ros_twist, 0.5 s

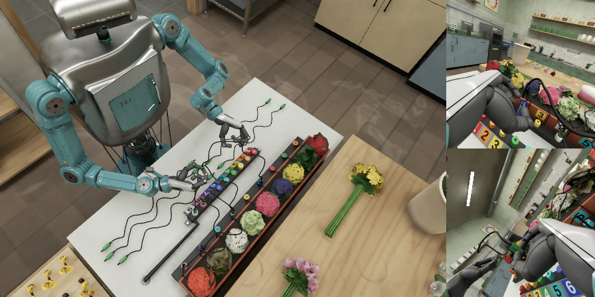R 497 -6 1026, 7 98 21, 99 -9 6, 1, tips 19 35 106, 18 57 109, 6 45 63. L 534 120 1048, 66 -54 -52, -66 -75 -6, 13, tips 17 -27 106, 17 -67 108, 6 -44 75. Base. Camera 808 -325 1945, -30 40 -87, 74 67 5

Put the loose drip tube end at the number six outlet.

right_twist: {linear: {x: 0.000, y: 0.000, z: 0.000}, angular: {x: 0.00, y: 0.00, z: 0.00}}
right_gripper: {position: 0.000}
right_thumb: {thumb_x: 0.000, thumb_y: 0.000, thumb_z: 0.000}
right_index: {index_x: 0.000, index_y: 0.000, index_z: 0.000}
right_middle: {middle_x: 0.000, middle_y: 0.000, middle_z: 0.000}
left_twist: {linear: {x: -0.092, y: -0.152, z: 0.055}, angular: {x: 0.29, y: 0.35, z: -0.52}}
left_gripper: {position: 0.013}
left_thumb: {thumb_x: 0.000, thumb_y: 0.000, thumb_z: 0.000}
left_index: {index_x: 0.000, index_y: 0.000, index_z: 0.000}
left_middle: {middle_x: 0.000, middle_y: 0.000, middle_z: 0.000}
cmd_vel: {linear: {x: 0.000, y: 0.000}, angular: {z: 0.000}}
